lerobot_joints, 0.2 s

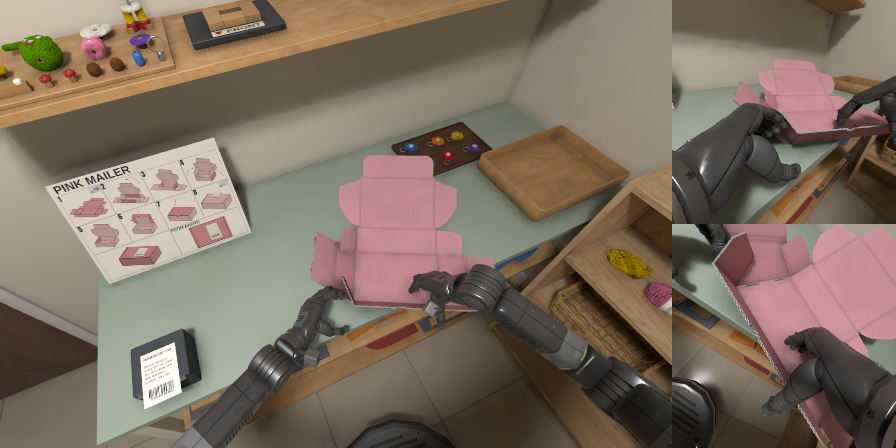R joints 21 28 -33 111 27 -85 31, 423 -146 849, -18 5 -98, 97 17 -17, 96, tips 15 -12 123, 21 106 124, 4 105 126, -13 107 121, -28 104 102. L joints 41 48 -75 97 50 -1 51, 461 62 872, 5 -75 -65, -92 22 -32, 61, tips 15 -9 125, 21 -86 125, 4 -85 125, -13 -85 122, -28 -87 109. Torso joints 354. Base. Camera 169 130 1640, 58 -13 -80, -28 -96 -4
{"right_j1.pos": 21.3, "right_j2.pos": 28.4, "right_j3.pos": -32.6, "right_j4.pos": 110.6, "right_j5.pos": 27.0, "right_j6.pos": -84.6, "right_j7.pos": 31.3, "right_grip.pos": 100, "right_thumb_x.pos": 14.6, "right_thumb_y.pos": -11.7, "right_thumb_z.pos": 123.1, "right_index_x.pos": 21.0, "right_index_y.pos": 106.0, "right_index_z.pos": 124.1, "right_middle_x.pos": 4.0, "right_middle_y.pos": 104.9, "right_middle_z.pos": 125.8, "right_ring_x.pos": -12.6, "right_ring_y.pos": 106.7, "right_ring_z.pos": 121.4, "right_little_x.pos": -28.1, "right_little_y.pos": 104.1, "right_little_z.pos": 102.4, "left_j1.pos": 41.1, "left_j2.pos": 47.5, "left_j3.pos": -75.1, "left_j4.pos": 97.3, "left_j5.pos": 49.5, "left_j6.pos": -1.4, "left_j7.pos": 51.2, "left_grip.pos": 63, "left_thumb_x.pos": 15.4, "left_thumb_y.pos": -9.3, "left_thumb_z.pos": 124.5, "left_index_x.pos": 21.4, "left_index_y.pos": -85.7, "left_index_z.pos": 125.4, "left_middle_x.pos": 4.1, "left_middle_y.pos": -84.6, "left_middle_z.pos": 125.4, "left_ring_x.pos": -12.9, "left_ring_y.pos": -85.5, "left_ring_z.pos": 121.7, "left_little_x.pos": -27.5, "left_little_y.pos": -87.0, "left_little_z.pos": 109.3, "t1.pos": 353.5, "forward.pos": 0.0, "left.pos": 0.0, "turn_left.pos": 0.0}

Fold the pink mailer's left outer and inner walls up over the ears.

{"right_j1.pos": 21.4, "right_j2.pos": 28.1, "right_j3.pos": -32.9, "right_j4.pos": 109.4, "right_j5.pos": 28.3, "right_j6.pos": -85.2, "right_j7.pos": 30.9, "right_grip.pos": 100, "right_thumb_x.pos": 14.9, "right_thumb_y.pos": -11.7, "right_thumb_z.pos": 123.5, "right_index_x.pos": 21.6, "right_index_y.pos": 106.6, "right_index_z.pos": 123.9, "right_middle_x.pos": 6.0, "right_middle_y.pos": 100.7, "right_middle_z.pos": 126.8, "right_ring_x.pos": -12.5, "right_ring_y.pos": 106.5, "right_ring_z.pos": 121.3, "right_little_x.pos": -27.6, "right_little_y.pos": 104.6, "right_little_z.pos": 101.9, "left_j1.pos": 34.6, "left_j2.pos": 44.7, "left_j3.pos": -66.7, "left_j4.pos": 96.3, "left_j5.pos": 51.4, "left_j6.pos": -4.1, "left_j7.pos": 54.3, "left_grip.pos": 64, "left_thumb_x.pos": 15.2, "left_thumb_y.pos": -9.2, "left_thumb_z.pos": 124.5, "left_index_x.pos": 21.5, "left_index_y.pos": -85.4, "left_index_z.pos": 125.3, "left_middle_x.pos": 4.1, "left_middle_y.pos": -84.3, "left_middle_z.pos": 124.9, "left_ring_x.pos": -13.2, "left_ring_y.pos": -87.8, "left_ring_z.pos": 121.7, "left_little_x.pos": -27.5, "left_little_y.pos": -87.1, "left_little_z.pos": 109.3, "t1.pos": 353.2, "forward.pos": -0.1, "left.pos": 0.0, "turn_left.pos": 0.0}
